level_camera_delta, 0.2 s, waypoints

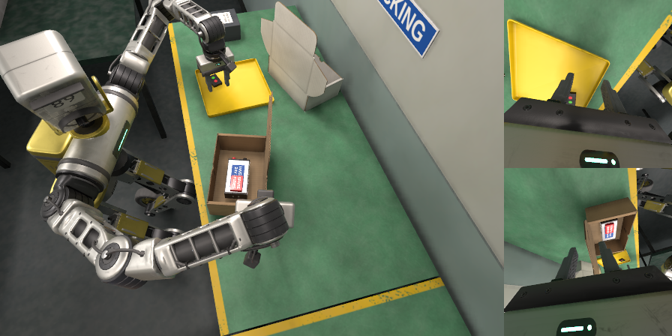R 31 641 269, 4 88 47, -100 1 6, 40. L -110 755 770, 0 100 -1, -90 0 -43, 51. Base. Camera 881, 0 86 50, 100 -1 0

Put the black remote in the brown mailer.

R500500500 L488509561501491500500
